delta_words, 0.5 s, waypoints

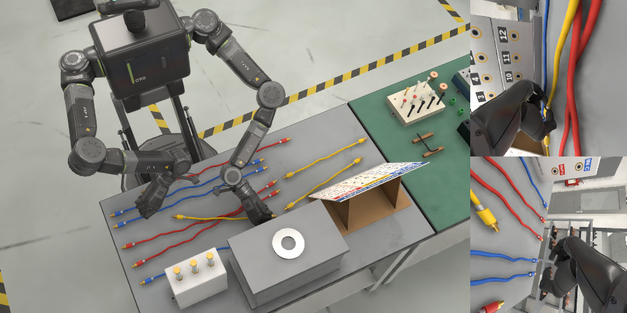R -333 1659 731, -70 71 6, -10 0 -100, 12, tips 17 28 107, 17 66 107, 6 43 74, -10 40 66, -22 39 60. L 109 1743 722, 70 71 5, -8 0 100, 3, tips 18 -33 106, 18 -60 107, 6 -44 64, -10 -41 57, -22 -41 52. Base. Camera 1745, -1 87 49, 100 1 0

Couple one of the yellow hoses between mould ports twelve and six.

R right 4 up 10 tipaway 0 open 1t499499500i500500500m499500501r500500500l500500500 L left 8 up 21 near 5 cw 14 close 3t501496498i501506497m500498498r499498499l500500499 B500500500
